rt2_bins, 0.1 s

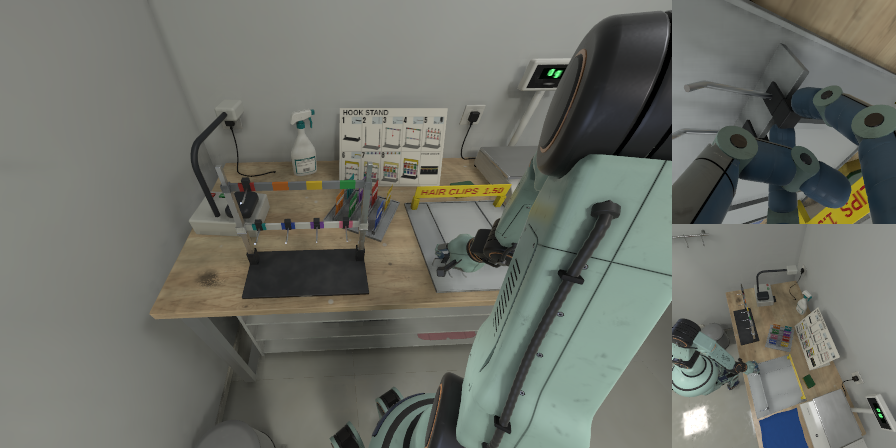R 246 -333 55, 45 -24 -86, 75 -41 51, 24, tips 0 29 102, 14 6 148, -15 7 149. Base. Camera 43 167 626, 60 -37 -71, -52 -85 0

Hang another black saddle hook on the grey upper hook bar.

0 129 128 136 128 128 128 239 128 128 128 128 128 128 128 128 128 128 128 128
